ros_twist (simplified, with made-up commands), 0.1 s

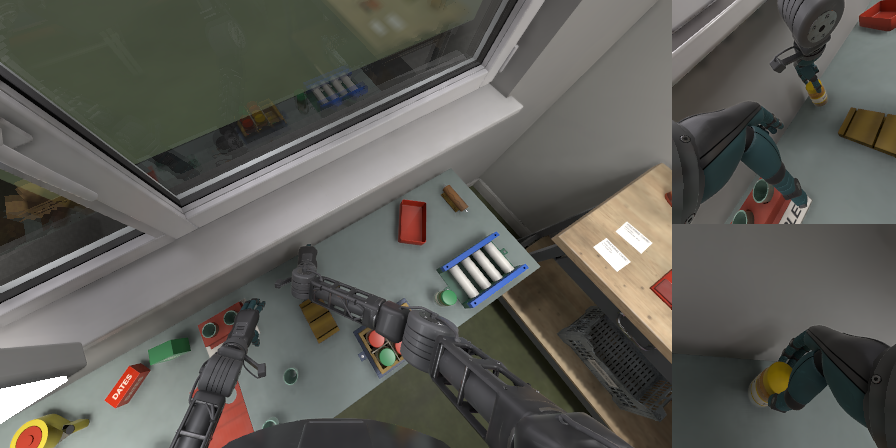R 415 109 865, 0 0 -100, 100 1 0, 49, tips 15 13 125, 24 76 125, 6 77 126, -10 40 66. L 202 241 953, 0 0 -100, -100 0 0, 96, tips 15 12 123, 21 -106 124, 4 -106 125, -13 -107 122. Base. Head 0 69. Camera 216 0 1774, 36 0 -93, 0 -100 0

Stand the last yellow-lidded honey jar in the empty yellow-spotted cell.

right_twist: {linear: {x: 0.000, y: 0.000, z: 0.000}, angular: {x: 0.00, y: 0.00, z: 0.00}}
right_gripper: {position: 0.033}
right_thumb: {thumb_x: 0.000, thumb_y: -0.036, thumb_z: 0.000}
right_index: {index_x: 0.000, index_y: 0.038, index_z: 0.005}
right_middle: {middle_x: 0.000, middle_y: 0.000, middle_z: 0.000}
right_ring: {ring_x: 0.000, ring_y: 0.000, ring_z: 0.000}
left_twist: {linear: {x: 0.000, y: 0.000, z: 0.000}, angular: {x: 0.00, y: 0.00, z: 0.00}}
left_gripper: {position: 0.096}
left_thumb: {thumb_x: 0.000, thumb_y: 0.000, thumb_z: 0.000}
left_index: {index_x: 0.000, index_y: 0.000, index_z: 0.000}
left_middle: {middle_x: 0.000, middle_y: 0.000, middle_z: 0.000}
left_ring: {ring_x: 0.000, ring_y: 0.000, ring_z: 0.000}
cmd_vel: {linear: {x: 0.000, y: 0.000}, angular: {z: 0.00}}
head: {pan: 0.00, tilt: 0.00}
